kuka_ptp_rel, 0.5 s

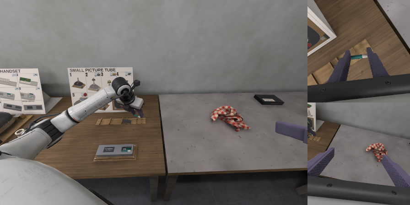R joints 49 67 -10 142 -97 78 30, 426 -186 370, 70 46 -54, 56 -83 1, 128. L joints 34 49 -29 105 -133 91 33, 528 341 72, 36 3 -93, 7 -100 -1, 43. Torso joints 347. Base. Head 27 39. Camera 146 39 547, 69 35 -63, 45 -89 0

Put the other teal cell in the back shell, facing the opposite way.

L: PTP_REL {A1 -6.49, A2 9.46, A3 4.14, A4 3.83, A5 18.71, A6 -7.79, A7 -35.96}
L: GRIP(33.4)
